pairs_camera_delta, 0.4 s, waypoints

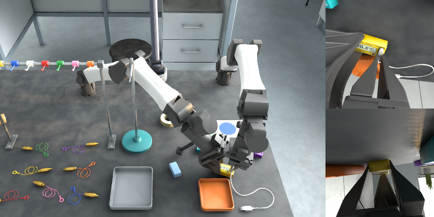R 188 199 1086, 71 66 24, 33 -62 71, 34. L 233 192 1060, -22 88 42, 94 31 -16, 7. Camera 897, 1 -73 -68

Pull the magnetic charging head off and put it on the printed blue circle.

R: rotation rx=+0.0 ry=+0.0 rz=+0.1 grip=-10 | L: position x=+9 y=-11 z=-8 rotation rx=+0.4 ry=-0.5 rz=-0.5 grip=-7
